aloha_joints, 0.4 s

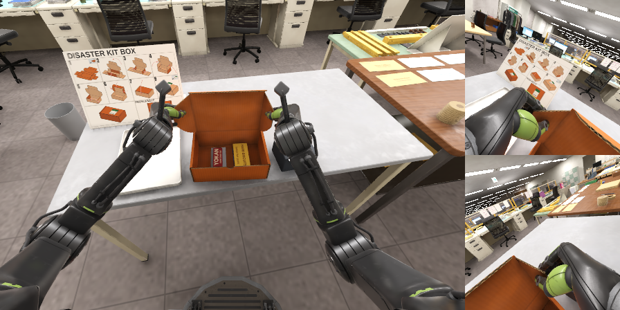R joints 28 10 -26 112 -15 -79 103, 596 -122 975, 71 46 -53, 54 -84 0, 0, tips 16 38 123, 21 51 126, 4 51 125, -13 63 121, -27 49 109. L joints 36 29 -37 113 -3 -78 119, 602 166 976, 71 -46 -53, -54 -84 0, 0, tips 14 -39 123, 21 -51 125, 3 -54 126, -13 -60 120, -28 -48 108. Torso joints 399. Base. Head 0 50. Camera 99 1 1363, 64 0 -77, 0 -100 0
[0.623, 0.508, -0.643, 1.965, -0.053, -1.359, 2.083, 0.00, 0.014, -0.039, 0.123, 0.021, -0.051, 0.125, 0.003, -0.054, 0.126, -0.013, -0.060, 0.120, -0.028, -0.048, 0.108, 0.492, 0.175, -0.456, 1.953, -0.263, -1.379, 1.806, 0.00, 0.016, 0.038, 0.123, 0.021, 0.051, 0.126, 0.004, 0.051, 0.125, -0.013, 0.063, 0.121, -0.027, 0.049, 0.109, 0.399, 0.000, 0.000, 0.000, 0.000, 0.874]

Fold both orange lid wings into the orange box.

[0.660, 0.340, -0.722, 1.921, -0.263, -1.565, 2.175, 0.00, 0.018, -0.049, 0.119, 0.020, -0.041, 0.120, 0.004, -0.044, 0.121, -0.013, -0.060, 0.120, -0.028, -0.049, 0.109, 0.584, 0.116, -0.651, 1.876, -0.458, -1.568, 2.034, 0.00, 0.017, 0.049, 0.119, 0.020, 0.039, 0.121, 0.005, 0.050, 0.124, -0.013, 0.063, 0.121, -0.027, 0.049, 0.109, 0.399, 0.000, 0.000, 0.000, 0.002, 0.873]
